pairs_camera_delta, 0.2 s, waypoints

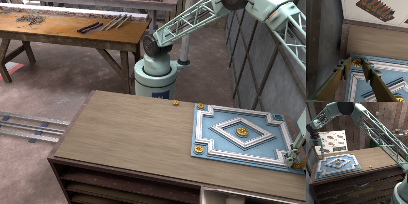R 564 232 878, -1 77 64, -98 -13 14, 43. Base. Camera 786, 1 -77 -64

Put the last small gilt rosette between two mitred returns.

position x=+0 y=-8 z=-6 | base forward=+0 left=+0 turn_left=+0.0
